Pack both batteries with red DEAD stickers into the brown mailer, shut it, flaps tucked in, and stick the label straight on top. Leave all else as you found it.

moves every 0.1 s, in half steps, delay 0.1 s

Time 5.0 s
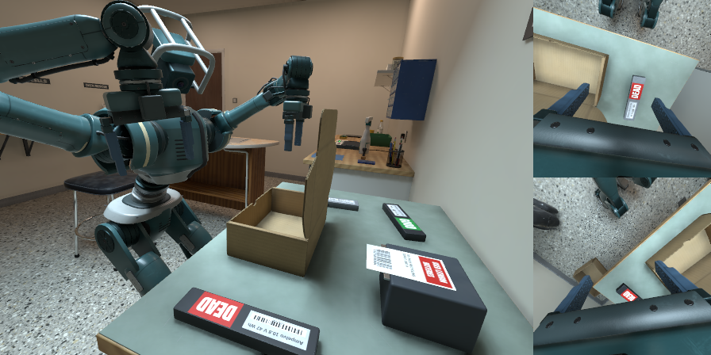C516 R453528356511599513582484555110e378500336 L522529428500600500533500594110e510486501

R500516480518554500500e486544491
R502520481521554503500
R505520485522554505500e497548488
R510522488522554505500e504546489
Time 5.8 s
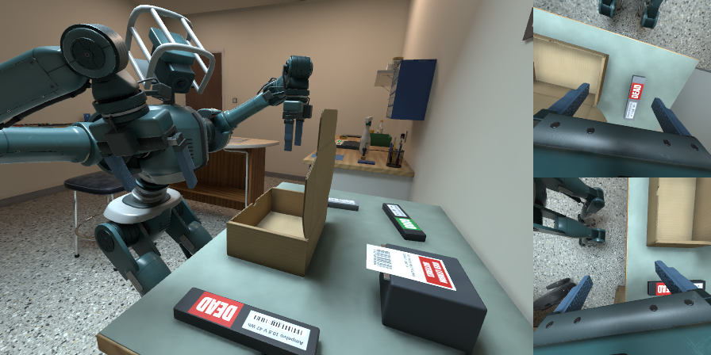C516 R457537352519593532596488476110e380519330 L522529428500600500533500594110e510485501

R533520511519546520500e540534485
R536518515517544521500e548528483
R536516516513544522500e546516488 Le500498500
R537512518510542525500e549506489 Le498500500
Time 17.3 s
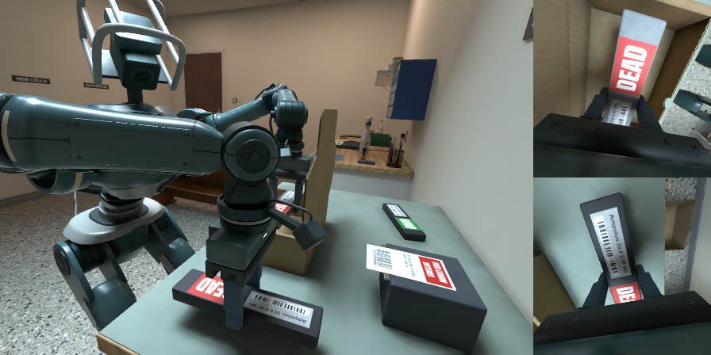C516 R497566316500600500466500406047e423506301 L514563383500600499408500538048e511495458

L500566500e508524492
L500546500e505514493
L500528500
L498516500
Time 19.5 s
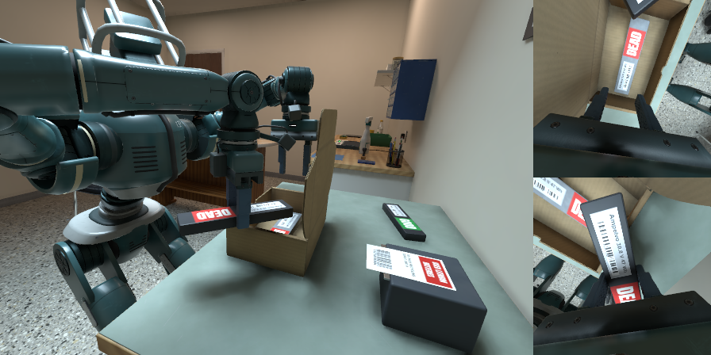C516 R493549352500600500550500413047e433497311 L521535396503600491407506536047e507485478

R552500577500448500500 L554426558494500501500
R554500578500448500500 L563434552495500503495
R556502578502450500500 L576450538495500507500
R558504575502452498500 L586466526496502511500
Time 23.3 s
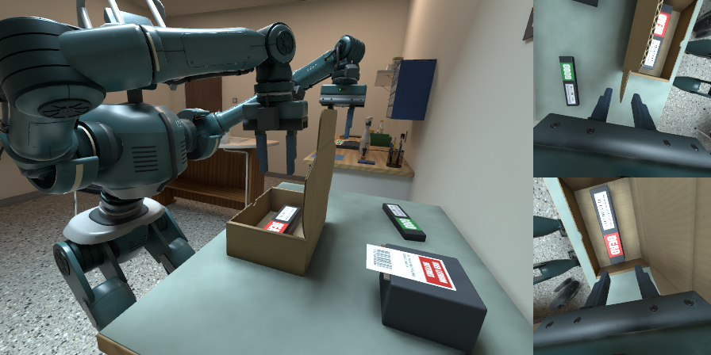C516 R508526358510599505592492461039e439491318 L548518409494598484407500538035e509488475

R520446416509500502497
R539466426511500504500
R548486438511498506500
R543502456508498507500
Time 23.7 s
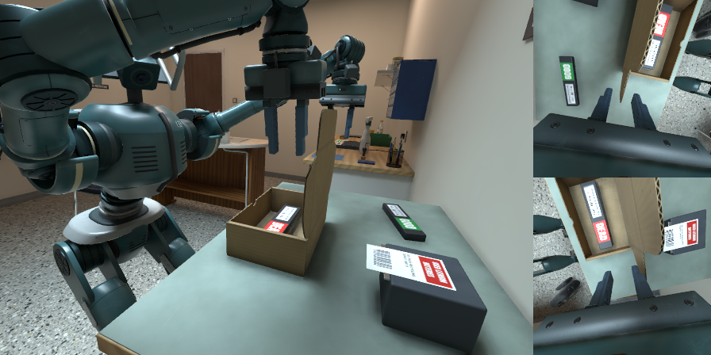C516 R513516342509599513592496461033e442492322 L549518409494598484407500538035e509488475

R533506472505498505500
R518504488
R507502496
hold
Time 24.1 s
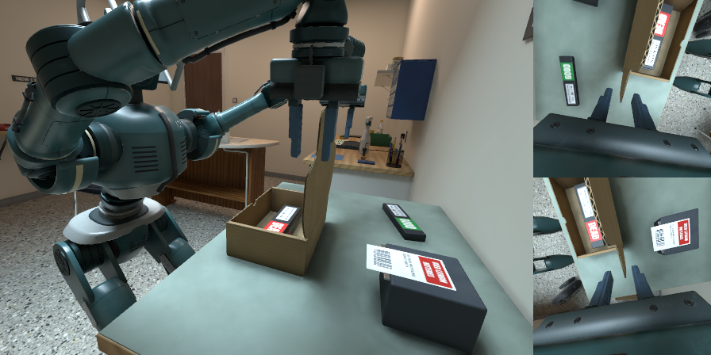C516 R519516337506598517593501463033e447493327 L549518409494598484407500538035e509488475

hold
hold
hold
R500510502 L500508498
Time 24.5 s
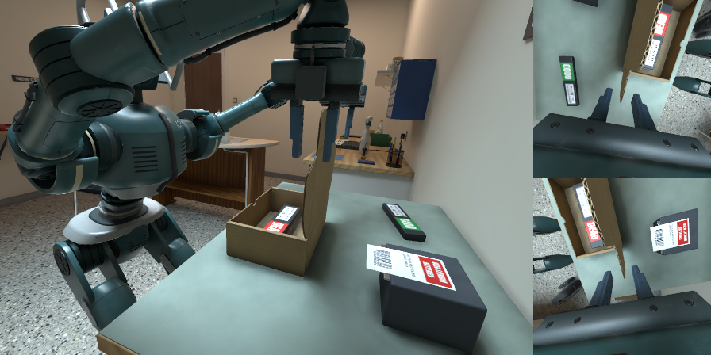C516 R519516337506598516593500462033e447493327 L549518409494598484407500538035e509488475

R501520504 L497518497
R504534507 L494532493e502504510
R504544509 L494542491
R504542509 L494540493
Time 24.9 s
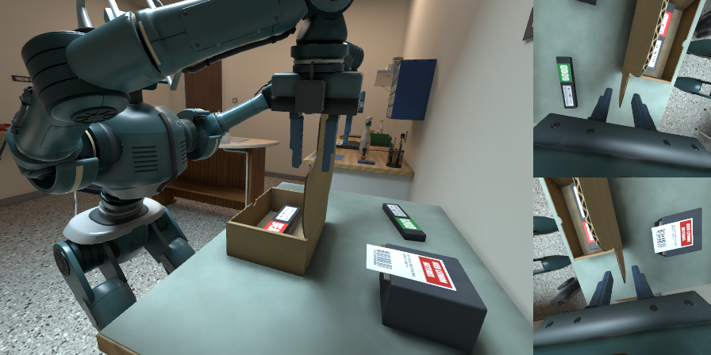C516 R520524338506599516593500462033e446495324 L547525408494599484407500538035e509489477

R503534505 L497532495
R501522504 L497520497
R500512502 L500510498
L500504500
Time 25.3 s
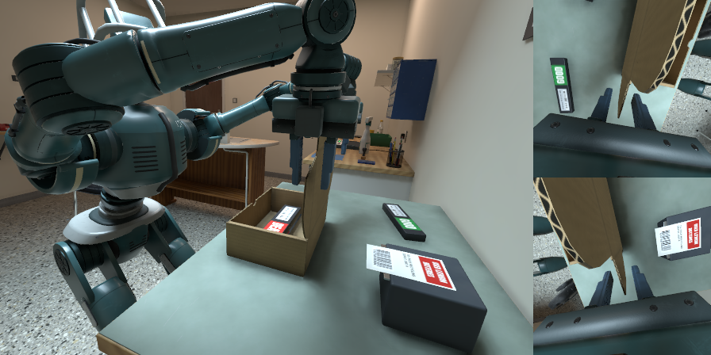C516 R520528339506598516593500462033e446498322 L547529407494598484407500538035e510491478

R500502500
R500500500500500500466 L500500500500498500465
R500500500
hold
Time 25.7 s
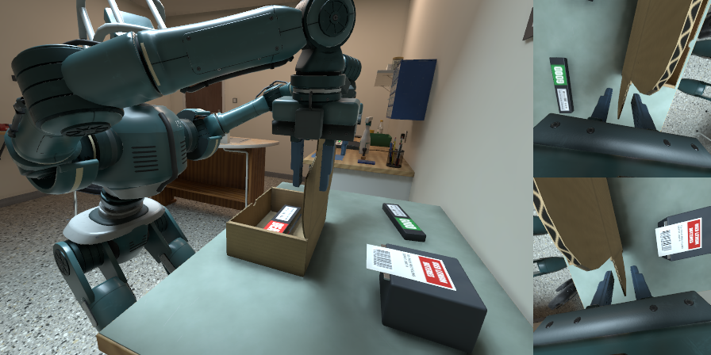C516 R520528339506598516593500462017e446498322 L547529407494598484407500537021e510491478

hold
hold
hold
hold
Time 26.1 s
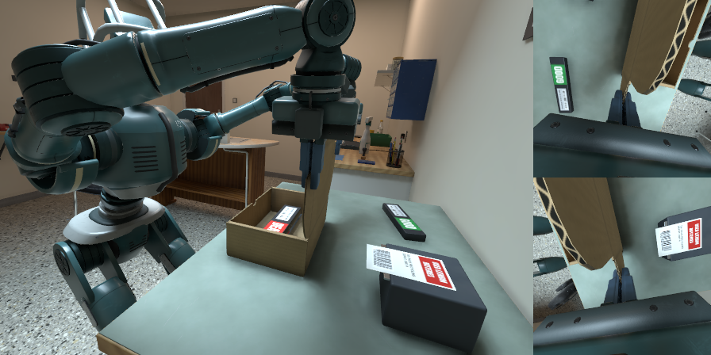C516 R520528339506598516593500462002e446498322 L547529407493598484407500537002e510491478

hold
R498500500500510500500 L496500501500490500500
R495500503500524500500 L494500501500476500500
R491500504500536500500 L490500502500464500500
R491500506500544500500 L488500501500456500500
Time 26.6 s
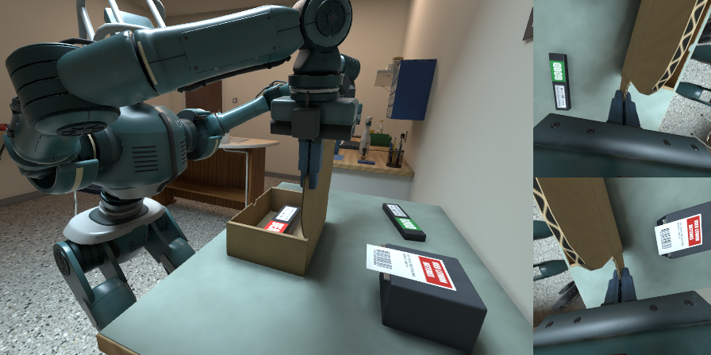C516 R519528339508598515588500452002e444498320 L546529408495599484403499526002e510490480

R492500508500548500500 L488500501500454500500
R492500508500550500500 L487500499500452500500
R492500510500550500500 L485500499500452500500
R492500510500548500500e485484495 L485500497500452500500e486480509
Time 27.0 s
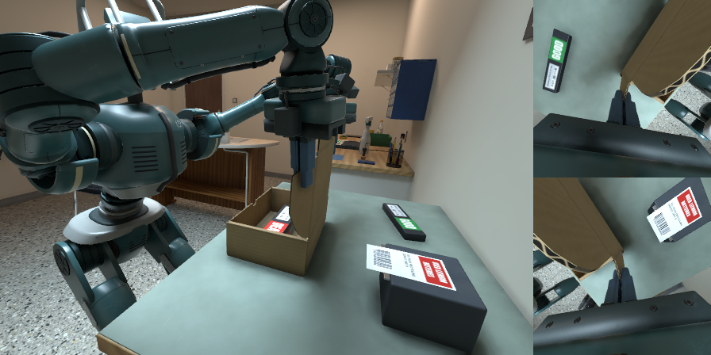C516 R517528341513598512567500426002e440496317 L544529408501599483400500492002e508488483

R494500510500548500500 L487500495500452500500
R494500511500550500500 L487500495500452500500
R496500511500550500500 L488500492500452500500
R498500511500548502500 L488500492500454500500
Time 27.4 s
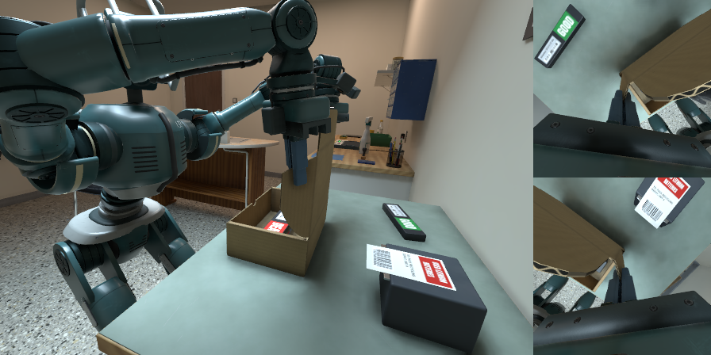C516 R515528344517598506534500406002e437493316 L541529407508598484411500455002e506485484

R498500511500548502500 L488500490500454500500
R499500513500550500500 L488500490500452500500
R499500513498550500500 L489500488500452500500
R501500512500548502500 L489500488500452500500e488476482
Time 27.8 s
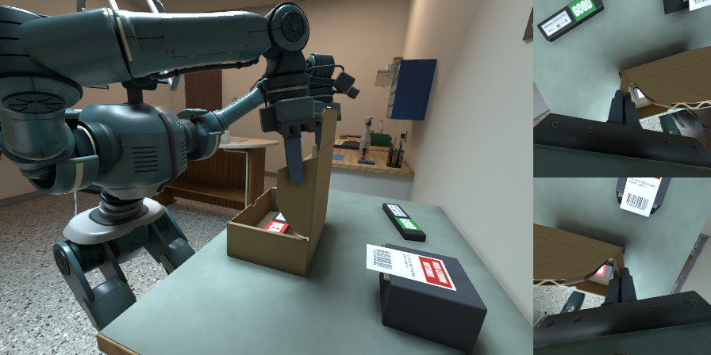C516 R515528346518598501504500400002e438491318 L539529406512598488428500430002e504481482

R503500512500548502500 L491498488500452500500
R503500512500548500500 L491500488500454500500
R501500512498546498500 L493500487500454498500
R499502513497542495500 L490500490497458495500
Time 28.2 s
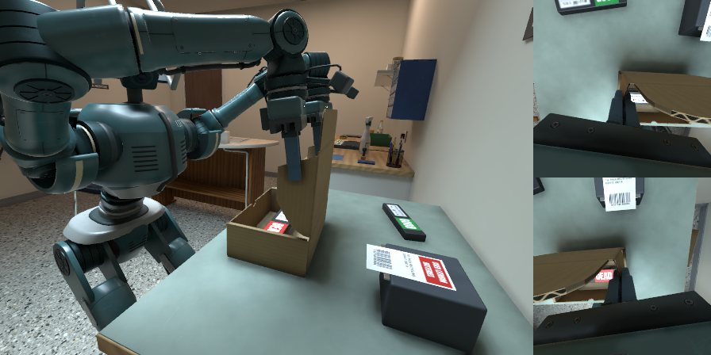C516 R515528349517598495470500405002e439488321 L537529404516598492456500410002e501477478

R487508513494530481500 L479506498492472481500
R470514515487514468500 L469512507487488468500
R462520515483504461500e437480467 L462518513483496459500
R460524515483502459500 L462524515482498457500
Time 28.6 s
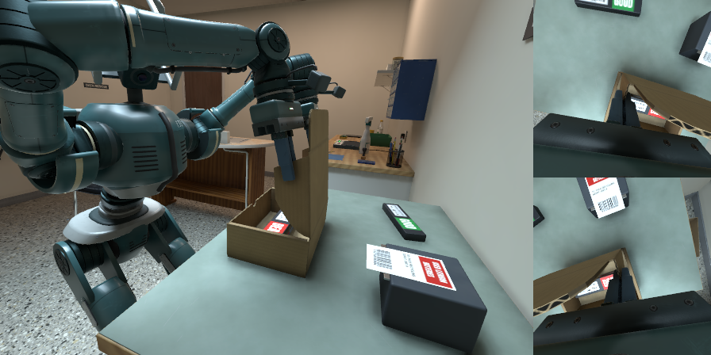C516 R511530352531594486454502411002e430484317 L532531404533594489472498404002e496473485

R462528515482500457500 L462528515482500457500e487500544
R464530514483500459500 L466530514485500458500e507514531
R470528513484502465500 L472528512486500464500e507512515
R478524511488500474500 L477524509488500472500
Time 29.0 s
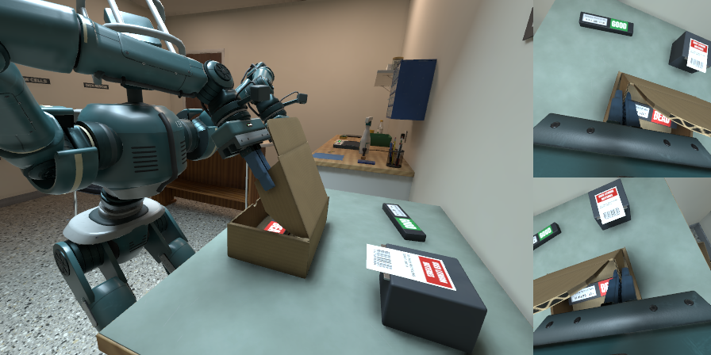C516 R504536355559577475455505411002e422482313 L524536407560577478471495404002e495474492

R487514507495500485500 L487514505493498485500
hold
hold
R498500502500500502500
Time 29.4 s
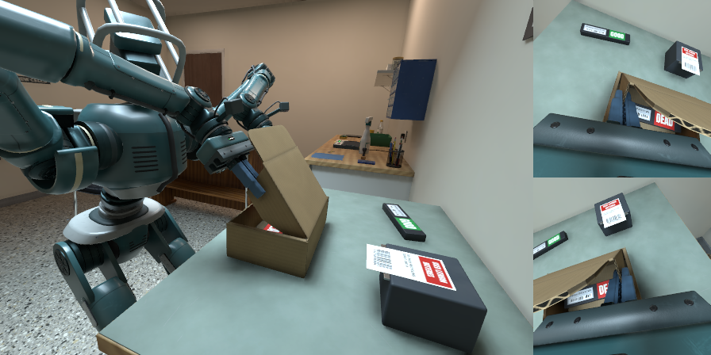C516 R502538356567569472455507411002e422482312 L522539408568569475471494405002e495474491

R498500502500500502520
hold
hold
hold
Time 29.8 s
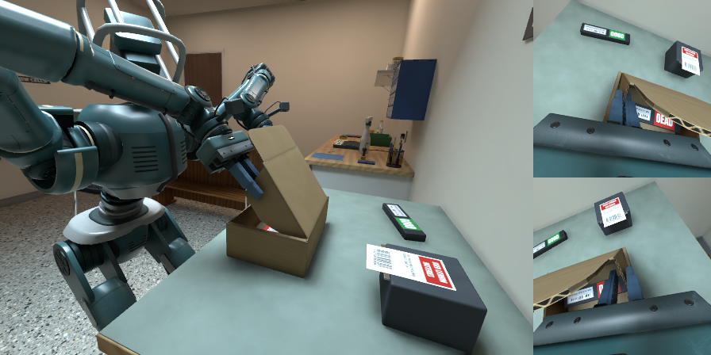C516 R501538356566570472455506411022e422482313 L522539408567569475471494405002e495474491

R500498500
R492490502
R483482506
R474474510509500502500
